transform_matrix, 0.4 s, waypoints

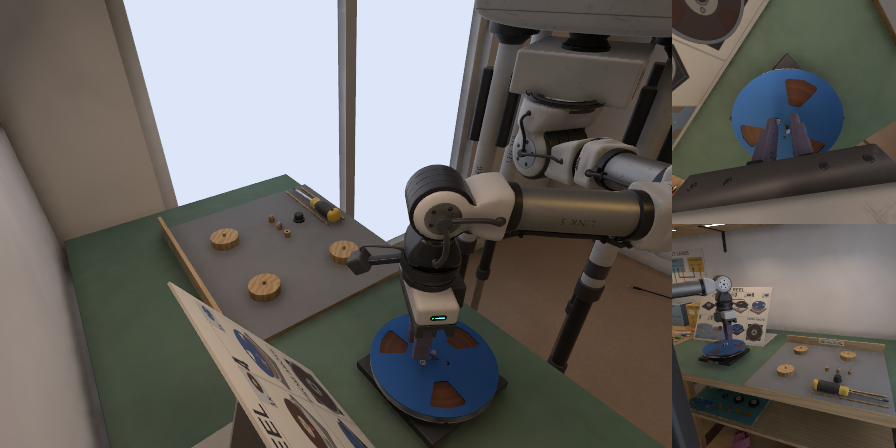R 716 -18 81, 0 0 -100, -76 -65 0, 18. Camera 1074 124 520, -66 -52 -55, -61 79 -1
matrix: 0.649 -0.761 -0.001 0.716 -0.761 -0.649 0.005 -0.018 -0.004 -0.002 -1.000 0.081; gripper: 0.018

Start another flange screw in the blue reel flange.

matrix: 0.666 -0.746 -0.007 0.667 -0.746 -0.666 0.003 -0.153 -0.007 0.004 -1.000 0.098
